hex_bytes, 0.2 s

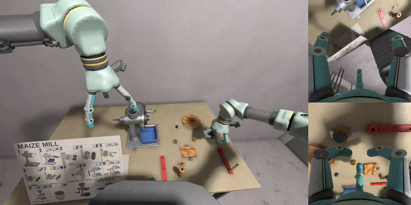R 360 606 389, 1 100 0, -50 0 -86, 40, tips 0 -28 132, 24 14 133, -24 14 133. L -148 271 288, 1 100 0, 100 -1 -1, 142, tips 0 82 147, 71 -41 147, -71 -41 147. Base. Camera 1468, 0 65 76, 100 0 0

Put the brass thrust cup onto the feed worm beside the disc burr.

7F780B7F8805808800B868008008008008008008008008007FA7EE8007F97FF800000800800800800800800800800800821A0D8CA
